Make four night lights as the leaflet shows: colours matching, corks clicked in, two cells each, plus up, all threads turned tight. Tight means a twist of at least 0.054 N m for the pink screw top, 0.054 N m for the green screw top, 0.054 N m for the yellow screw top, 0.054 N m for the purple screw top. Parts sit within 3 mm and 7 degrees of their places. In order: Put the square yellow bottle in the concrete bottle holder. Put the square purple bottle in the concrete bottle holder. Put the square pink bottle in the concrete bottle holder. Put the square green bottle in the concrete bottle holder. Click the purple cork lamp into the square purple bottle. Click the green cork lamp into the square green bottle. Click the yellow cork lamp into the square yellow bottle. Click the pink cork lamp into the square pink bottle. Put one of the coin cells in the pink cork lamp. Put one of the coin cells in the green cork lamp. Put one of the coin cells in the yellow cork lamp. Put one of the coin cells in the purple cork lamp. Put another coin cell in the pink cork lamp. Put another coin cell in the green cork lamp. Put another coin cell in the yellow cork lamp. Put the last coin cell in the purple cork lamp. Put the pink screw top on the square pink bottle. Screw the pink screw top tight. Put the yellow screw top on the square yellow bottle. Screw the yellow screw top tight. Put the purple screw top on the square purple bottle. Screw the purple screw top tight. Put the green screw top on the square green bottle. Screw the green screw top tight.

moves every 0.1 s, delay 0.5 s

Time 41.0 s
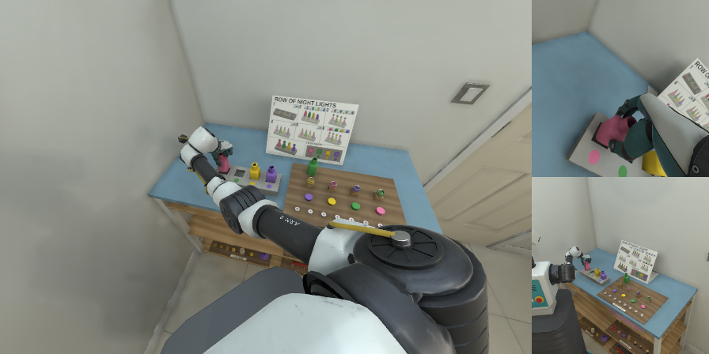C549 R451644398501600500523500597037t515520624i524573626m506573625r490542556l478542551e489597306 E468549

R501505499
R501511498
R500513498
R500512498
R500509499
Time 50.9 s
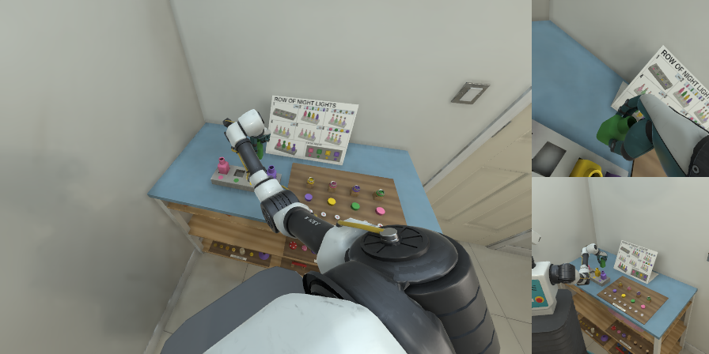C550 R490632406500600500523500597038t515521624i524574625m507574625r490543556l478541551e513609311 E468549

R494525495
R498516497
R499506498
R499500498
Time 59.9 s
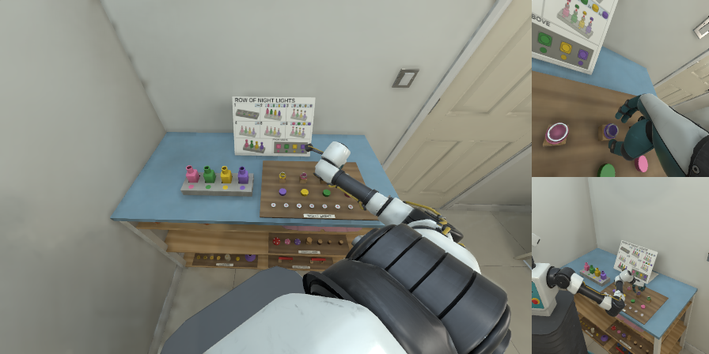C549 R571651387500600500551500586040t515520624i523574626m506574625r490540566l479539559e594601292 E468549

hold
R499499501
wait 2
R499498499
hold
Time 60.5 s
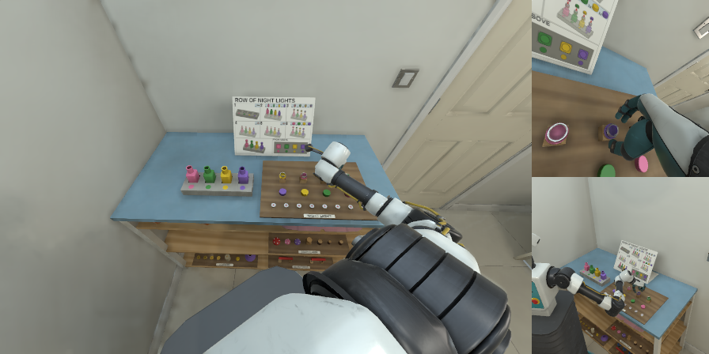C549 R571651387500600500551500586040t515520624i523574626m506574625r490540566l479539559e594602292 E468549

R499501499
R499507499500501500500
R499512499
R500514499
R500512499t500513500i500487500m500488500
R499507499
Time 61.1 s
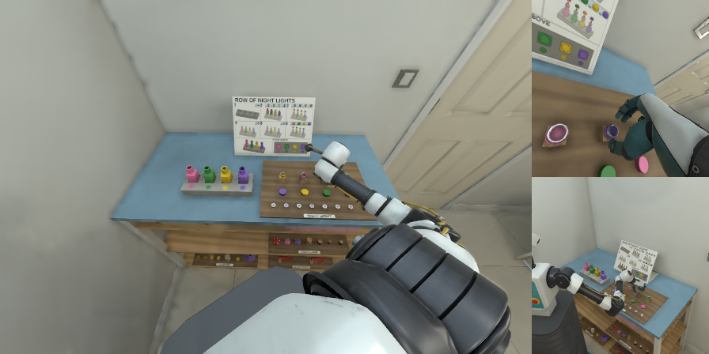C549 R571651387500600500551500586040t515520624i523574626m506574625r490540566l479539559e594602292 E468549

R499502500t500506500i500497500m500495500
Rt502512497i499494498m500497498r500500499l500500499
Rt504527490i498488495m500490495r500500497l500500498
Rt505535485i498481493m499485493l501500497
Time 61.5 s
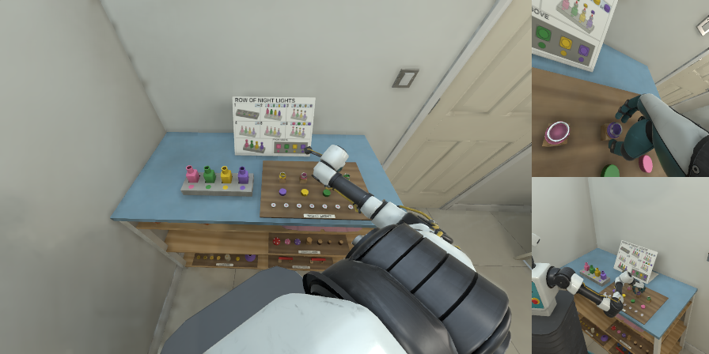C549 R572655387500600500552500585040t515520624i523574626m506574625r490540566l479539559e591605291 E468549

Rt504535485i498480493m499484493r500500497
Rt505537483i497478492m499481492r500500497l501501497
hold
R499497500t505535485i496479493m500483493r500500497l500500498
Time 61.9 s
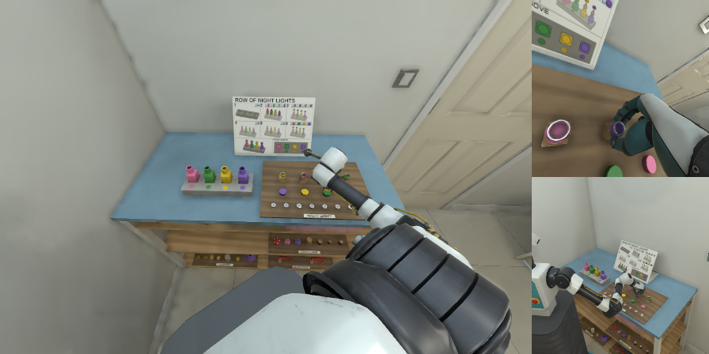C549 R572657387500600500552500585025t514527625i524567626m506567626r490540566l479539559e590607290 E468549

R499491499t504529489i497483495m501487495r500501497l500500498
R498483499t503523492i498486496m501490496l500500498
R493468499t503521493i498487496r500501498l500501498
R484458499500499500500t503520493m500491496r500501498l500501498
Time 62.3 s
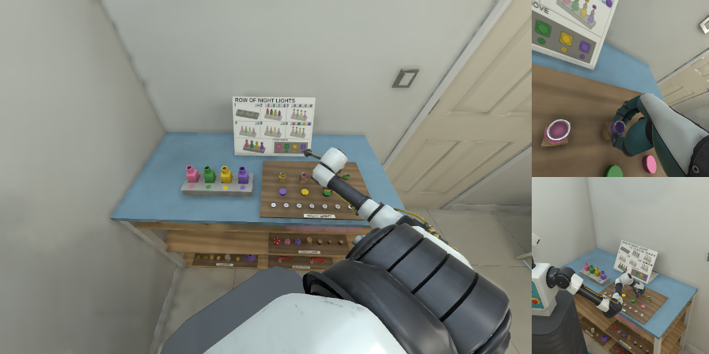C549 R572658387500600500552500585022t514529624i525566625m505566625r490540562l479539556e590607290 E468549

R469458499500497500500
R455466498499496500500t503521493r500501499l500501499
R444475497499495500500t503524492i497486496m500490496r499501499
R440481497500496500500t504529489i497484494m500487495r499502499
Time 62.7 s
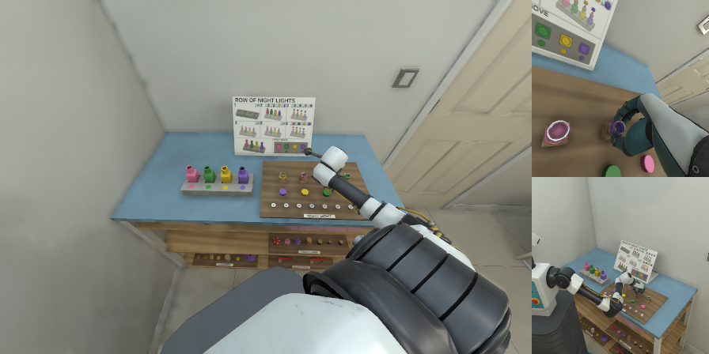C549 R572655387500600500552500585022t514529624i524566626m506566625r490541558l479540553e592605291 E468549

R438486497500496500500t505532487i497482494m499485494
R438488497500495500500t505534486i497481493
R439488497500495500500t504531488i498482494m499486495
R440488497500495500500t503525492i498486496m501490497
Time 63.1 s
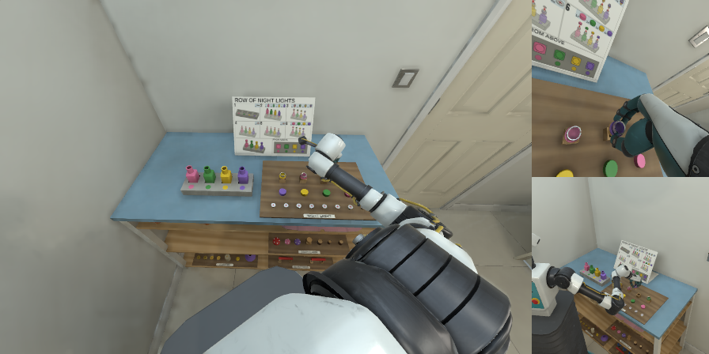C549 R561641387500600500550500587023t515528624i524566626m506566625r490541557l478541551e589605295 E468549

R440488497500495500500t503524492
R440488497500495499500m500490496
R441488496500496500500t503523493i498486496
R440487496500496500500t503522493i498487496m499490496
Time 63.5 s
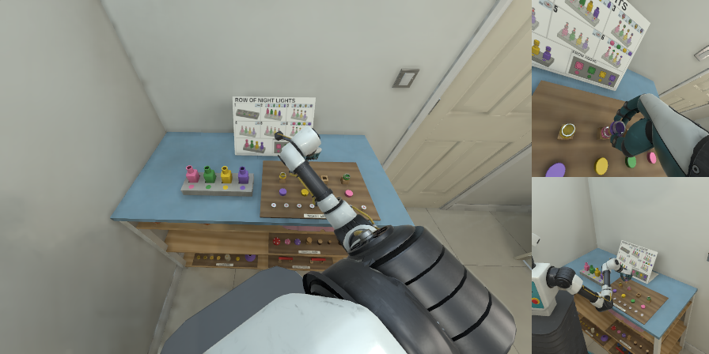C549 R539635385500600500544500590022t515528624i524566625m505565625r490543556l478542551e561621298 E468549

R440488496500496500500m500491496
R441488496500496500500
R442491496500496500500
R448493496501496501500t503524492i498486496m500490496
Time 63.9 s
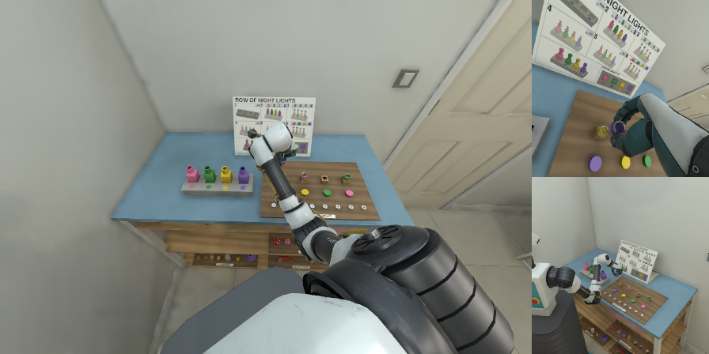C549 R518631385500600500539500592023t515528624i524566626m507566626r490543556l478542551e532624298 E468549

R462500497501496501500
R480505498t504526491i498485495m500489496
R493506498500499500500t504527490i497484495
Rt503523493i498487496m500491497
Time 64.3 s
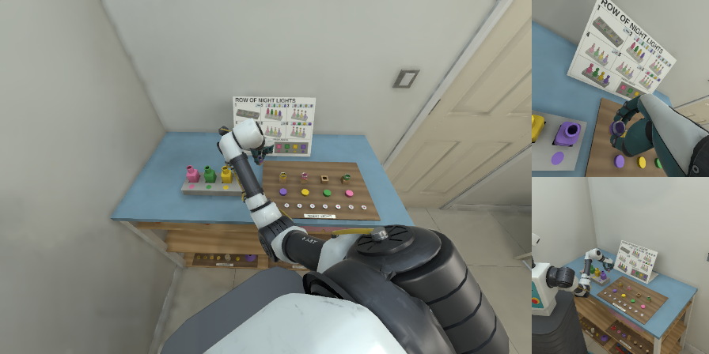C549 R492626383500600499533501594023t515528624i524566626m506566625r490543556l478542551e509619297 E468549

hold
Ri498487496
Rt503522493
hold
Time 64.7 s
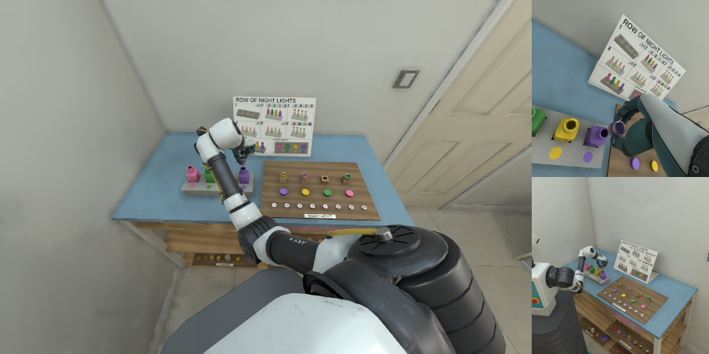C549 R477626383500600500529500596023t515528624i524566626m506566625r490543556l478542551e499615294 E468549

hold
hold
hold
R501498498
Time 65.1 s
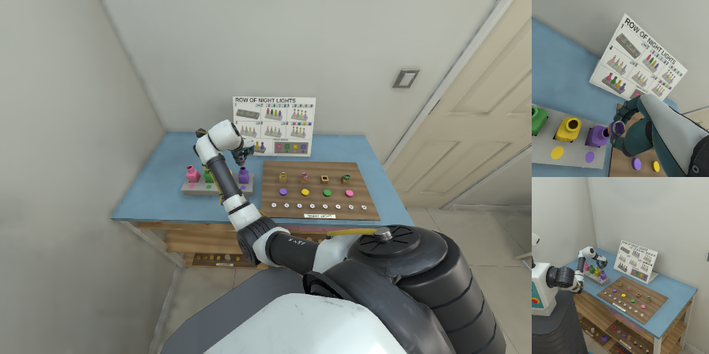C549 R477627383500600500528500596023t515528624i524566626m507566625r490543556l478542551e498615294 E468549

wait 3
R500505499
R501511500
R501517499
R500517499
R499517498
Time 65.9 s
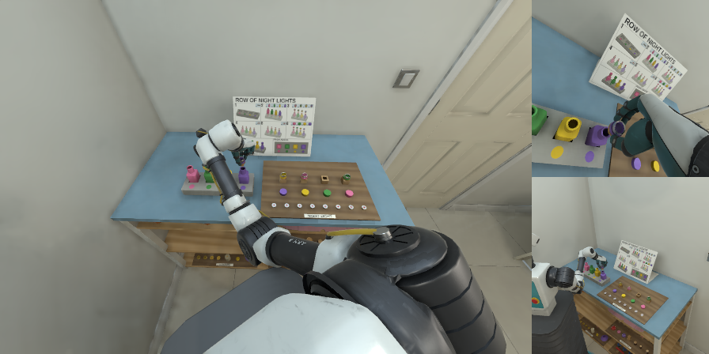C549 R477627382500600500528500596023t515528624i524566626m507566625r490543556l478542551e498615294 E468549

R499516498t504523492m499490496
R500516498t504527490i497485495m499489495
R500516498t505531488i497483494m499487495
Rt505535485i497481493m500486494
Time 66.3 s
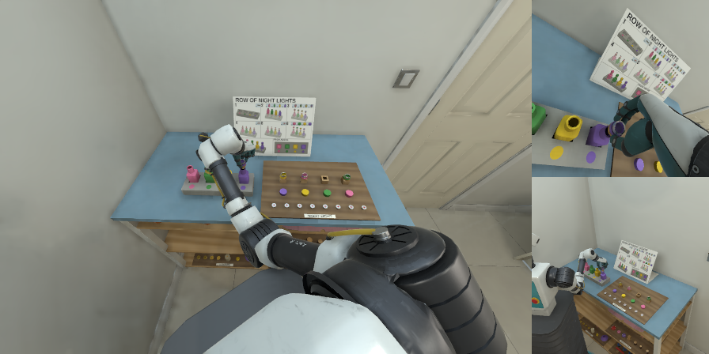C549 R477632383500600500528500596023t515528624i524566626m507566625r490543556l478542551e500616293 E468549

R500509499t504537484i497479493m500485494
Rt504538483
Rt504537483
R500503498t504536484i498480493
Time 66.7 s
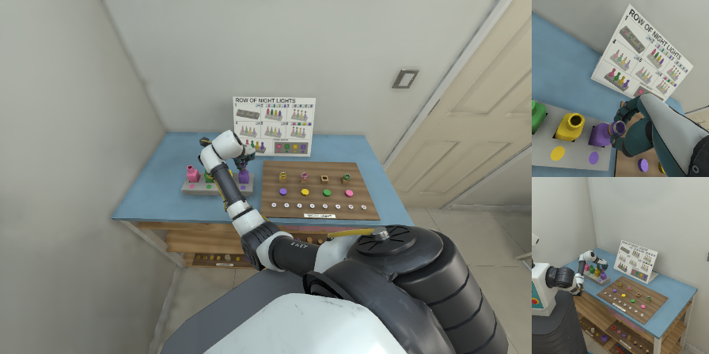C549 R477636384500600501529499596022t515528624i524566625m506565625r490543556l478542551e501618292 E468549

R500499499t503535485m499486495
R499498499t503534486i498480493
Rt503533487i497481494m500487495
Rt503531488i497482494
Rt503530488i496483494m500488495
Rt502529489m499489495
